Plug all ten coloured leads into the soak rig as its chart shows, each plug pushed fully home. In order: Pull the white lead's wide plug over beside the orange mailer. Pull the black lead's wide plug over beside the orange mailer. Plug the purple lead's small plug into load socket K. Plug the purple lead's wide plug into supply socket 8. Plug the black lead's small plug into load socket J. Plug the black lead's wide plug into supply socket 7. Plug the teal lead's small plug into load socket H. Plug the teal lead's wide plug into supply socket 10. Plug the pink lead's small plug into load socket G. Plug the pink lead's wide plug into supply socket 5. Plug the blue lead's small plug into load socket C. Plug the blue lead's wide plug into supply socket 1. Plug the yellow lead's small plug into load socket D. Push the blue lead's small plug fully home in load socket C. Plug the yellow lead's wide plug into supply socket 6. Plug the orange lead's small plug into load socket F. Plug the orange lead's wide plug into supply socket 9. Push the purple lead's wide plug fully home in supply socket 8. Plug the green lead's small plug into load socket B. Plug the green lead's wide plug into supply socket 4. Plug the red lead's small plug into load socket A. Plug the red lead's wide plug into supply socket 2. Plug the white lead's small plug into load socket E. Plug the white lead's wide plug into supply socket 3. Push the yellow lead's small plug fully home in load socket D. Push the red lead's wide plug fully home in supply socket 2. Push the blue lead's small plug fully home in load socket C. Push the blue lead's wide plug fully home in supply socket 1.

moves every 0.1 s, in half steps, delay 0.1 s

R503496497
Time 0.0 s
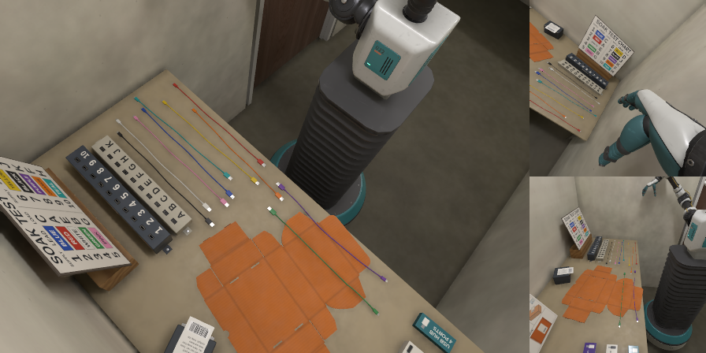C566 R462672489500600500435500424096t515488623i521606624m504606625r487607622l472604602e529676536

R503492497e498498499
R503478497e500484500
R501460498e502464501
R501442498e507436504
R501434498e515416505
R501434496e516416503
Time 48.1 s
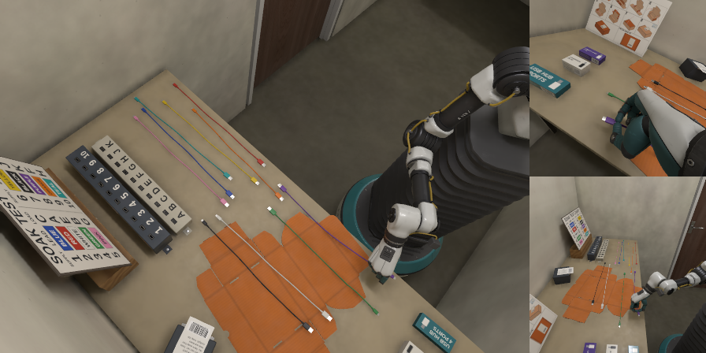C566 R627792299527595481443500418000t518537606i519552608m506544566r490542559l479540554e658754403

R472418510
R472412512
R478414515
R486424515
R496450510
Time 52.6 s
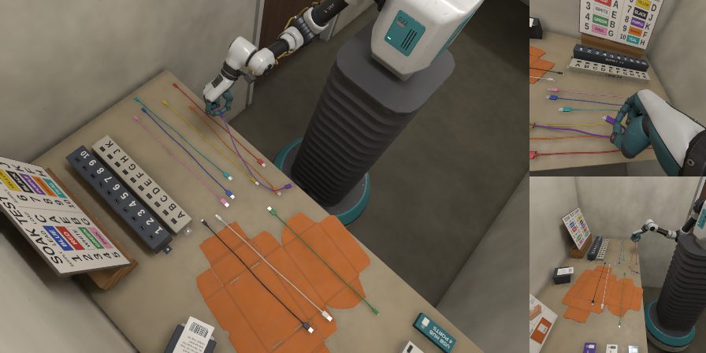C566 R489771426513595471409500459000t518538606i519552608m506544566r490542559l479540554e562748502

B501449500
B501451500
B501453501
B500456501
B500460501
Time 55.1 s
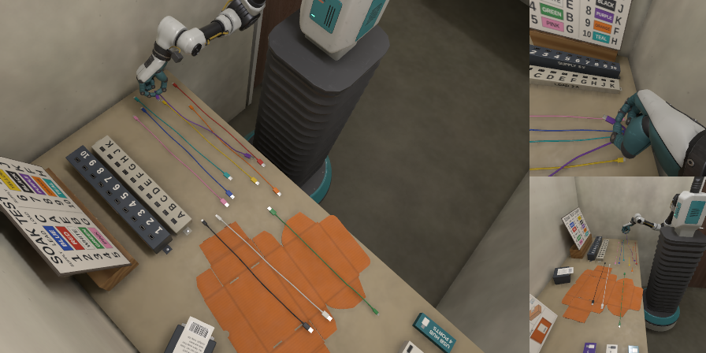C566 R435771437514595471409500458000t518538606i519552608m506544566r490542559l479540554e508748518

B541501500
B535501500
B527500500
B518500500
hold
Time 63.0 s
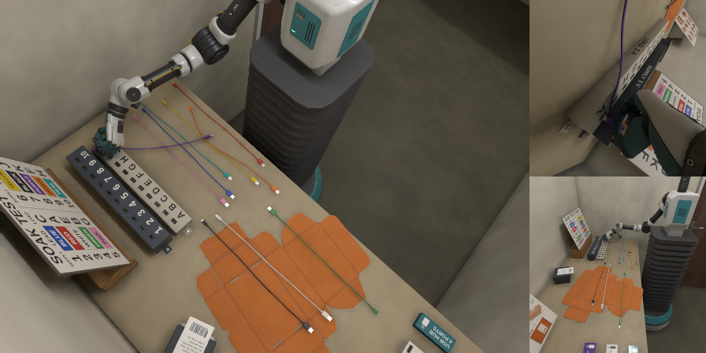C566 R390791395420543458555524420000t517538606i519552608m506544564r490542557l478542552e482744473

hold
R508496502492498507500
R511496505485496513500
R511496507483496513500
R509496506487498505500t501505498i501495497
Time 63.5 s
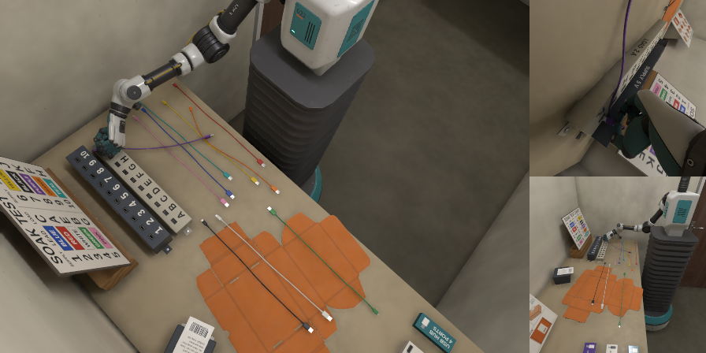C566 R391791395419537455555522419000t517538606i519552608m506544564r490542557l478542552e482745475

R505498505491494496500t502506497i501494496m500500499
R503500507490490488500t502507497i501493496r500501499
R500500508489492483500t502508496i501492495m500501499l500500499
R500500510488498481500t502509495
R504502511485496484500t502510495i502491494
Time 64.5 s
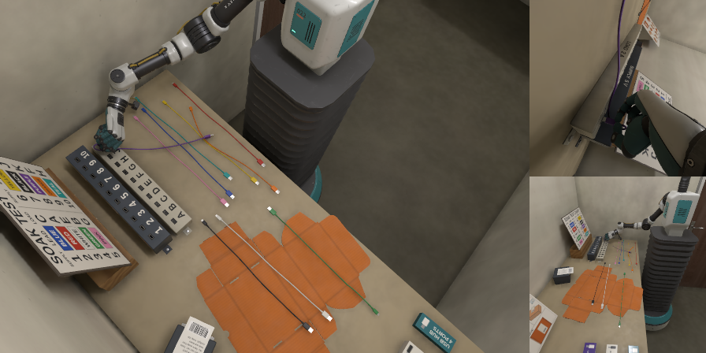C566 R392790398428537441563499422000t516538607i520552608m506545563r490543556l478542551e475740481

R505512507t503512493i502488492
R504518509
R506522511
R506524510t503513493
R506528511
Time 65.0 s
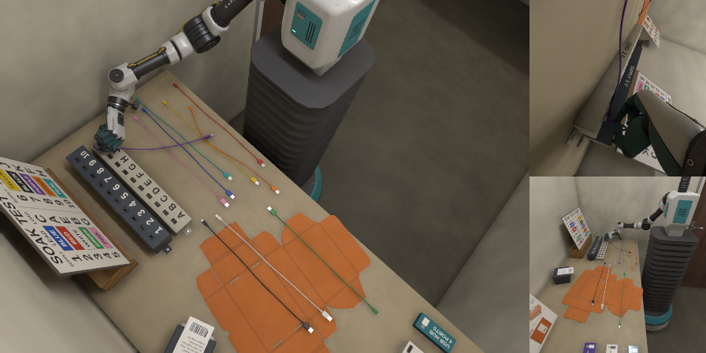C566 R392792399428537441563499422000t516538607i519552609m507545563r490543556l478542551e474740480

R506526510
R506530511
R506534511
hold
hold
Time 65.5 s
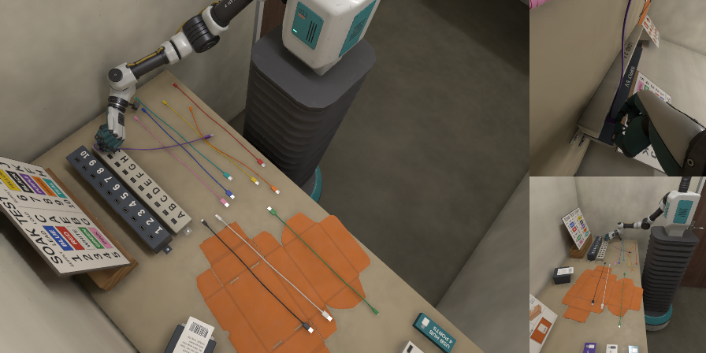C566 R391792399428536441563499423000t516539607i519553609m507545563r490543556l478542551e473739479

hold
R507526508502500498500
R507516508500500500500
R507508506
R505500505
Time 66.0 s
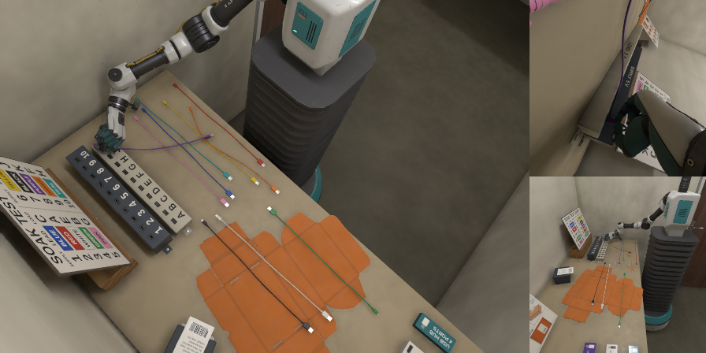C566 R391792399428535440563498423000t516539607i519553609m507545563r490543556l478542551e473739480

R505498503t502507495i502492494m500500502r500499502l501500501
Rt501500498i500501497m500499504r500499503l501499503
Rt501494500i499507499m500498509r500498508l501498507
Rt500493500i498508499m500499507r500498507l500498504
Ri499508500m500501504
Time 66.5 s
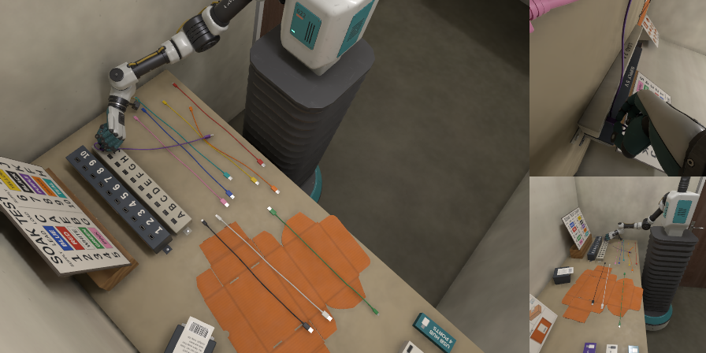C566 R392792400428536441563498422000t517537606i519556607m507543569r490541561l479540556e474740481

Rm500500502r500499503l500500502
Ri500501500m500500502
R504494501
R507490504m500500502l500500502
R512486509i500499500
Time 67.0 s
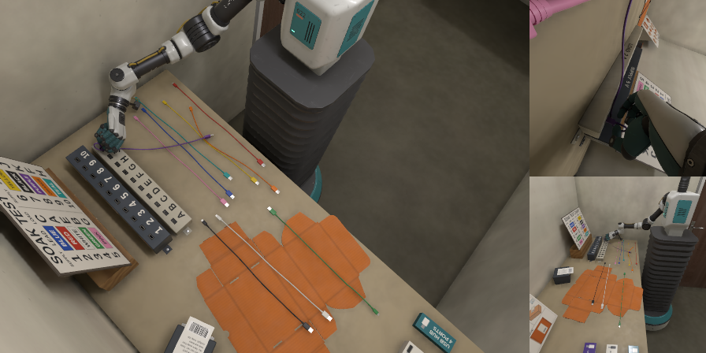C566 R392792400428536441563498423005t517533606i518562608m507544573r490540566l478539558e474740482

R521476517l501500501
R528464523t501500500
R535450528t501503499i500498499m500500499r500500499l501500499
R539440527500500498500t501500500i499500500m499500500r499500500l500499500
R559448513503494488500t500503499i500497499m500500499
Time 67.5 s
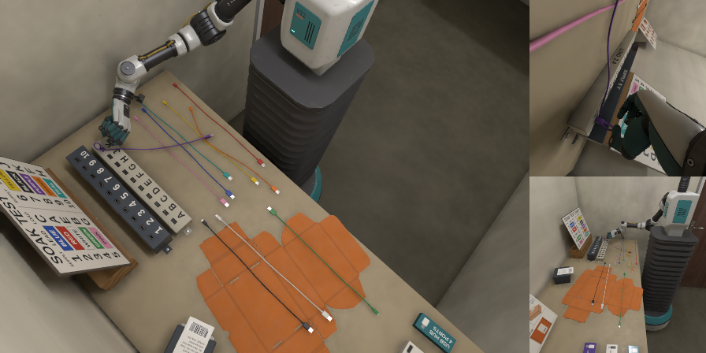C566 R397785404428536441563499422004t518534606i518561607m507544574r490540565l479539559e479743491

R579468497503488476500t500505498i501495498m500500497r500500498l500500498
R592492484505486468500t500507497i501494497r500500497
R591508479508486463500t500498501i500501501m500500501r500500501l500500501
R586516480513488462500r500500502l500500502
R581518485515488462500
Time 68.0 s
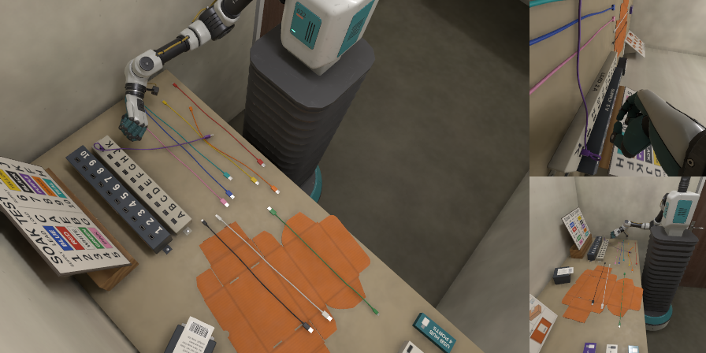C566 R416782403443553437568488428000t518537605i519558606m506543572r490540565l479539559e485745500

R582518490516490463500
R581516494518490463500
R580514497520492464500
R575512502520494466500
R572512506522498466500
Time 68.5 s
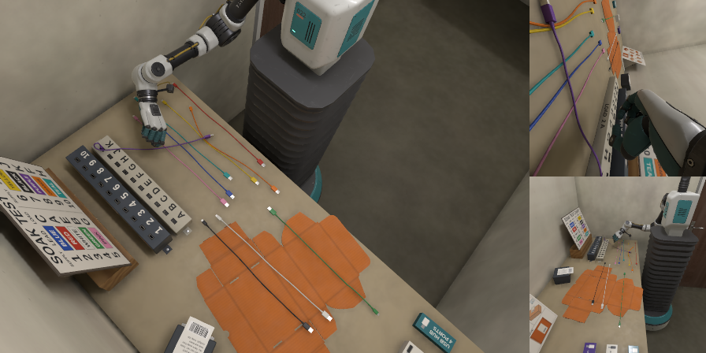C566 R435787402467575443568477430003t518533606i518560608m506544574r490540566l478539560e491748497

R570508507526500467500
R569508511528502467500
R568506515528502467500
R564504518529504470500
R559502519531506472500
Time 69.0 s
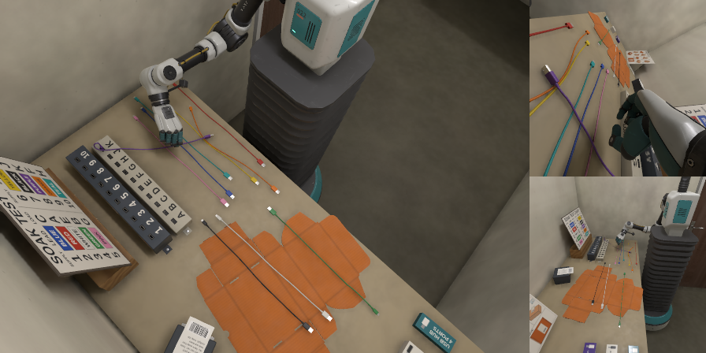C566 R452791405489591460561475425003t518533606i518560608m506544574r490540566l478539560e498751495

R557500521530508474500
R554498522530510474500
R552496524532512474500
R550494525534512477500
R547492527533514479500
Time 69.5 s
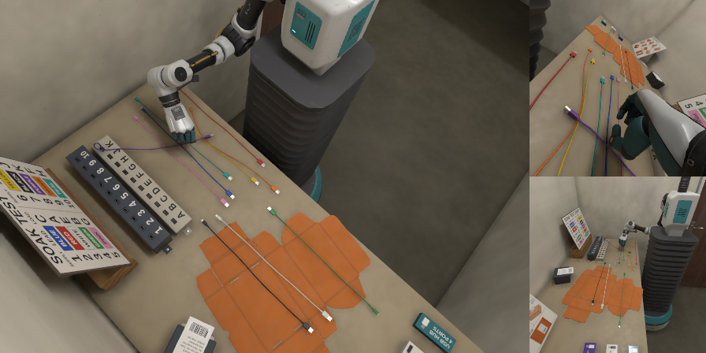C566 R465791412507598484550483415003t518533606i518560608m506544574r490540566l478539560e504754492

R545494526533516479500
R539508525533518481500
R534524522528516484500
R523544515519510490500
R513552507509504496500
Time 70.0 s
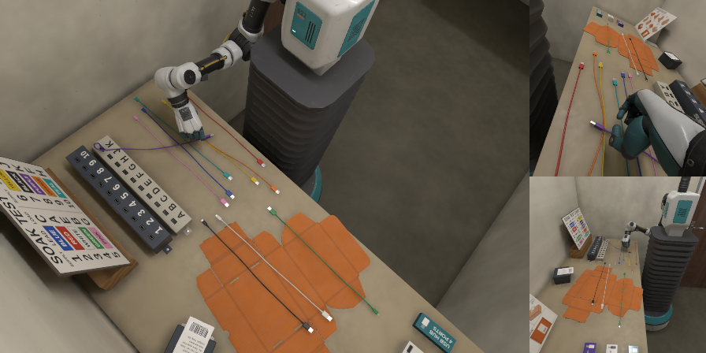C566 R475793419521597507537498407003t518533606i518560608m506544574r490540566l478539560e510755489

R503538503
R502516498
hold
R502498498
hold
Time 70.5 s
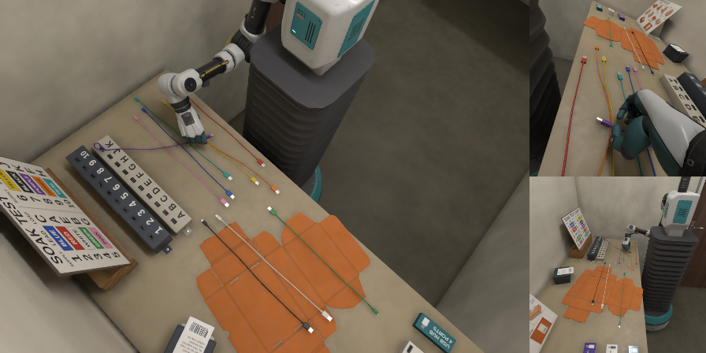C566 R476800419522597509536500407003t518533606i518560608m506544574r490540566l478539560e513756488

hold
hold
R500498498
R499500496
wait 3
R502512500
R503524503
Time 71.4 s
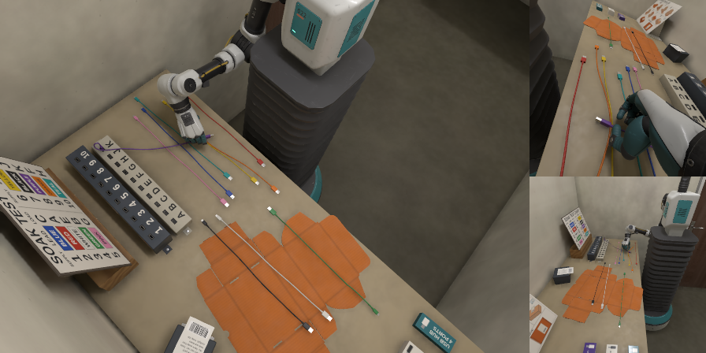C566 R476800419522597509536500407003t518533606i518560608m506544574r490540566l478539560e513756488

R503530503500500498500
R502524500
R500514500
R500510498
hold
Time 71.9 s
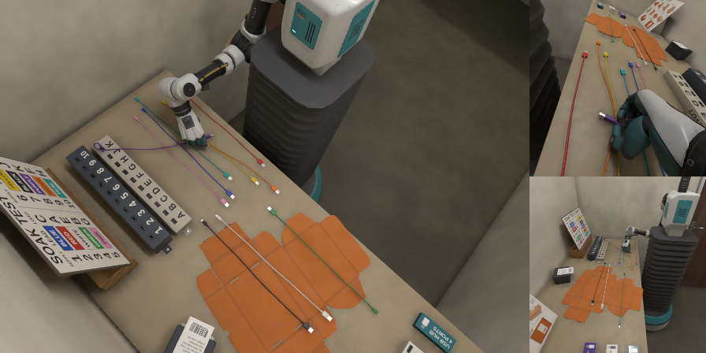C566 R476806420523597509537500407003t518533606i518560608m506544574r490540566l478539560e513756488

R502500498
hold
Rt500505500i500495500
hold
hold
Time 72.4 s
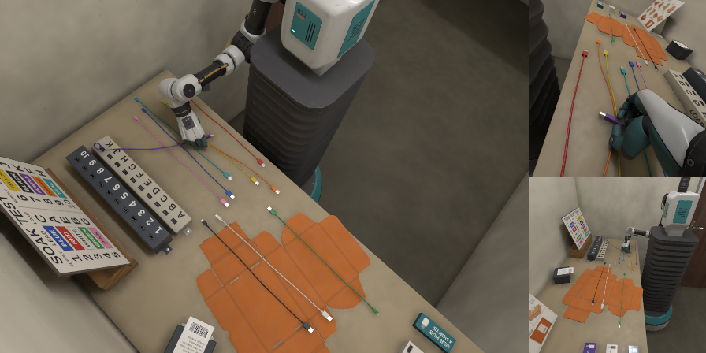C566 R476807420523597509536500407002t518534606i518559608m506544574r490540566l478539560e513756488

Ri501495500
Rt500501500i501495500
Rt500501500i500498500
Rt500501499i500497499
Rt501504497i501495497m500500498r500501498l501500498
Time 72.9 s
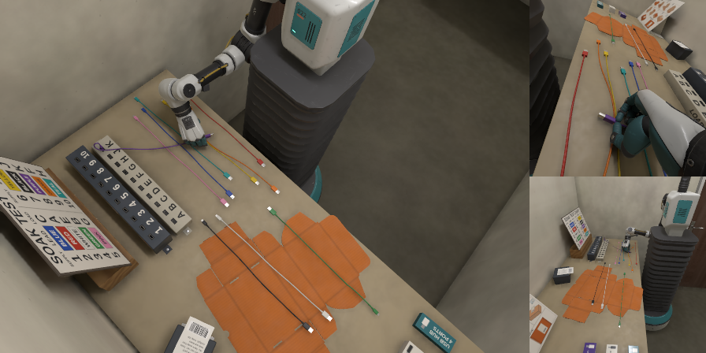C566 R476806420523597509536500407000t518538607i519553609m506544574r490540566l478539560e513756488

Rm500500497r500500497
R500496498t500504498m500500497l501500497
R500494498m500500497r500500497
R500486498t500505498i500495497m500500497r500500497l500500498
R502478498i501494497m500500497r500500497l500500498
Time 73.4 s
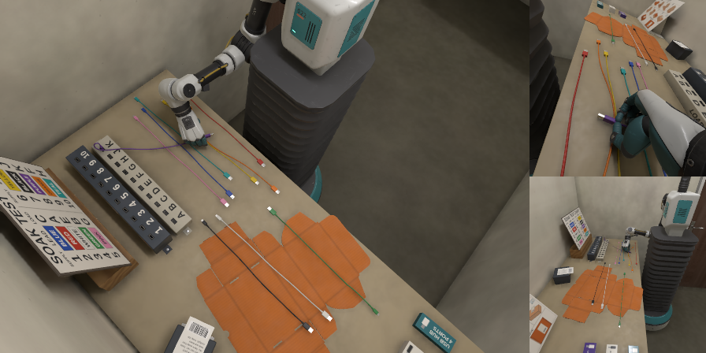C566 R476806420523597509536500407000t518538606i520552608m507544570r490540563l479539557e513756488

R502466498t501506497m500500497r500500497l500500498
R502458500m500500497l501501498
R500448500t501507496i501494496m500500497r500501497l501501498
R500444498i500494496m500500497l500501498
R502452498
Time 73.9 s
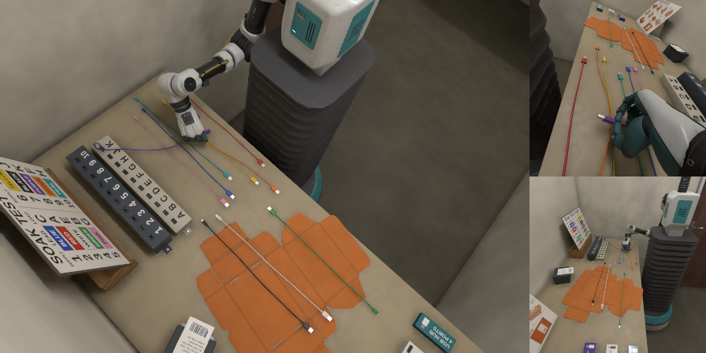C566 R476799420523597509536500407000t518538606i521551608m507544566r490540559l479540554e512756489

R502464498
R502480498t501507497m500501499r500501499l500501499
R500490498
hold
Rt501504498i501496498r499502500
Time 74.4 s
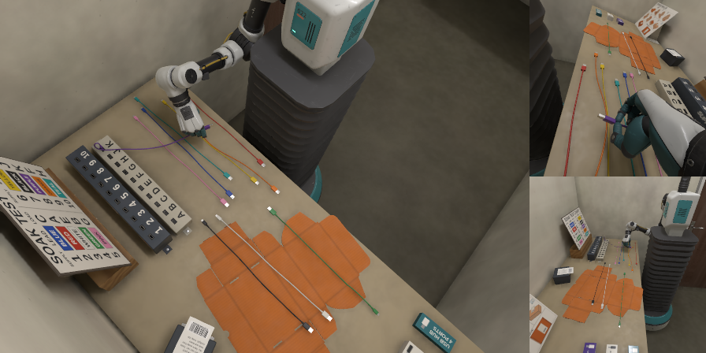C566 R476792420523597509537500407000t517538606i519552608m507544563r490541557l478541552e511755489

Rm500500502r499501501l500500501
hold
hold
R511504498487496501500t501506497i501495497
R521512497475492503500
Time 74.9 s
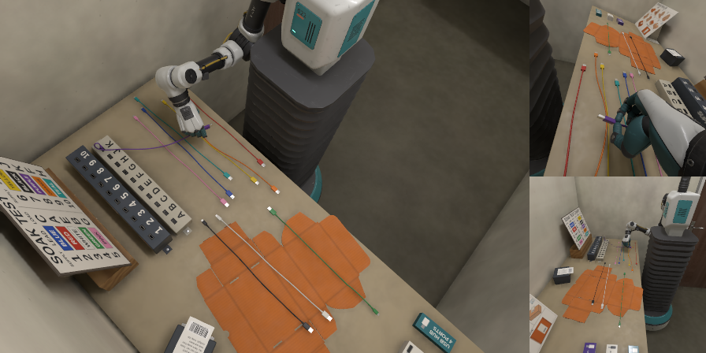C566 R476792420523597509537500407000t517538606i520552608m507545565r490542558l478541552e511755489

R529518498467490503500t501507496i500493496m500500499r500500499l501500499
R531516499464490504500
R531514501462494504500
R530510503460496503500t501506497i501495496r500501499
R528508504462500504500
